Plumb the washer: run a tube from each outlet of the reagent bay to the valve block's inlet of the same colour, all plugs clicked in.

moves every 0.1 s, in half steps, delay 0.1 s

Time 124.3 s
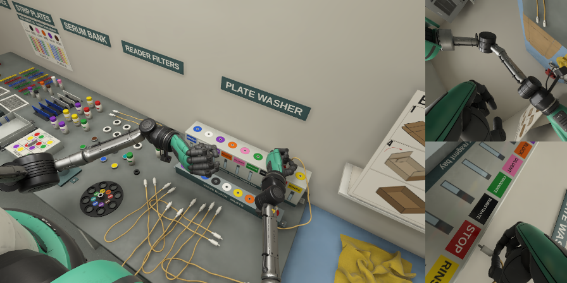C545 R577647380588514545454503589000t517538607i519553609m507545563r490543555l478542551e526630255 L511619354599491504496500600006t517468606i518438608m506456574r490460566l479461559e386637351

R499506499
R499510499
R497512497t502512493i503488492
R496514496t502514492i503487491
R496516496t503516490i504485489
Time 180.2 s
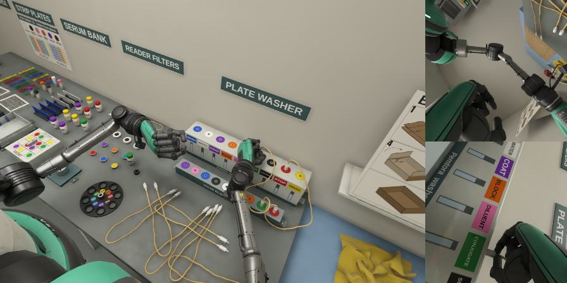C545 R555651393585525547454488588000t515539605i519553608m507545563r490543555l478541551e526628266 L488619367600491504496500600006t517468606i518438608m506456574r490460566l479461559e376642345

R500496503
R500496503
hold
hold
R497498500i504482486
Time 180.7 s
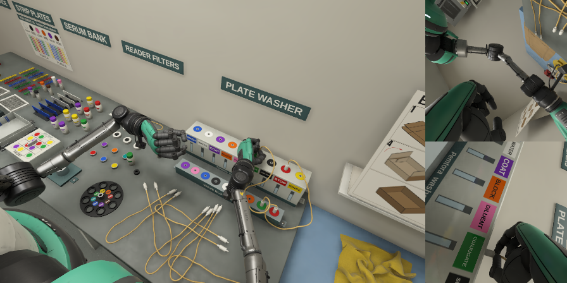C545 R555650394585525547454488588000t516539605i519552608m507545563r490543555l478541551e527628266 L488619368600491504496500600006t517468606i518438608m506456574r490460566l479461559e376642345

Rt503512493i503488491m500500502r500499502l501500501
R496498499t502501499i501500497m500499503r500498506l501499503
Rt501493502i499508499m499499509r500499506l501497506
R494498497t501493502i499510500m500499505r500498508l501498507
R493500496497500500500t501493502i498509501m500500506
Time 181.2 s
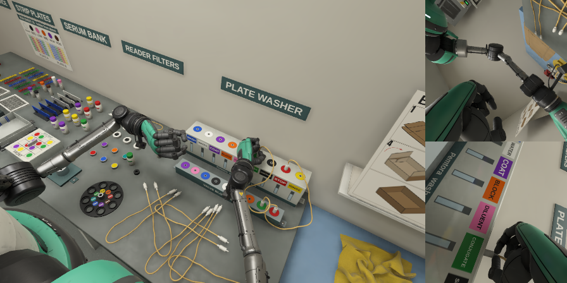C545 R554650394585524547454488588000t517535606i519557607m506544569r490542561l478539555e526628266 L488619368600491504496500600006t517468606i518438608m506456574r490460566l479461559e376642345

R489500494489500494500t500497500i499504501m500500502
R482498490479500490500t500500499i500501500m500500502l500500501
R466496477483500494500i500499500m500500502e523474491
R452494461490500501500
R443490435490500513500
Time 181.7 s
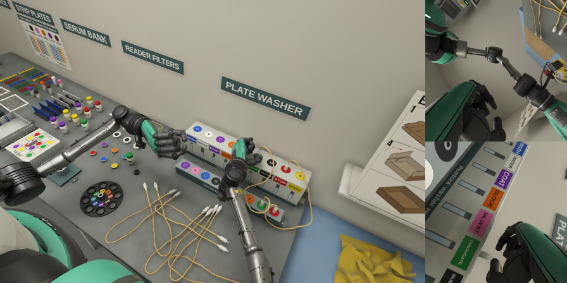C545 R547649389586526545454500589006t517532606i518563608m507544573r490540566l478539559e531623264 L488619368600491504496500600006t517468606i518438608m506456574r490460566l479461559e376642345

R439488414487500521500
R440488401486498528500
R446492398483492531500
R461500408476476533500
R477508424470462535500
